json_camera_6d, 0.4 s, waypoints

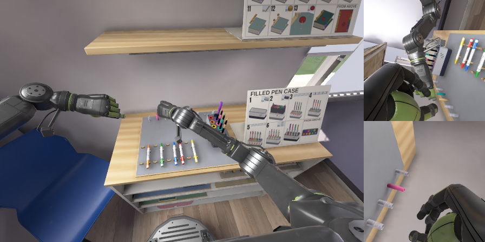R -67 -57 681, 14 -25 96, -99 -12 12, 9, tips 20 27 125, 21 62 126, 4 38 109, -9 34 64, -20 35 59. L -256 -24 524, 36 17 92, -93 0 36, 0, tips 21 -37 125, 21 -66 126, 5 -37 69, -9 -34 64, -20 -36 59. Base. Camera 586, 0 -70 -72
{"right": {"position": [-0.067, -0.057, 0.681], "rotation": [-0.090, 0.961, 0.261, -0.986, -0.124, 0.115], "gripper": 0.009, "thumb": [0.020, 0.027, 0.125], "index": [0.021, 0.062, 0.126], "middle": [0.004, 0.038, 0.109], "ring": [-0.009, 0.034, 0.064], "little": [-0.020, 0.035, 0.059]}, "left": {"position": [-0.256, -0.024, 0.524], "rotation": [-0.065, 0.986, -0.155, -0.932, -0.004, 0.363], "gripper": 0.000, "thumb": [0.021, -0.037, 0.125], "index": [0.021, -0.066, 0.126], "middle": [0.005, -0.037, 0.069], "ring": [-0.009, -0.034, 0.064], "little": [-0.020, -0.036, 0.059]}, "base": [0.000, 0.000, 0.000]}

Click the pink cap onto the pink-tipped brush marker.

{"right": {"position": [-0.163, -0.031, 0.740], "rotation": [-0.156, 0.949, 0.273, -0.957, -0.214, 0.195], "gripper": 0.008, "thumb": [0.020, 0.026, 0.125], "index": [0.021, 0.060, 0.125], "middle": [0.004, 0.040, 0.110], "ring": [-0.009, 0.035, 0.064], "little": [-0.019, 0.034, 0.060]}, "left": {"position": [-0.256, -0.024, 0.524], "rotation": [-0.064, 0.986, -0.155, -0.931, -0.004, 0.364], "gripper": 0.000, "thumb": [0.021, -0.037, 0.125], "index": [0.021, -0.066, 0.126], "middle": [0.005, -0.037, 0.069], "ring": [-0.009, -0.033, 0.065], "little": [-0.019, -0.035, 0.059]}, "base": [0.000, 0.000, 0.000]}
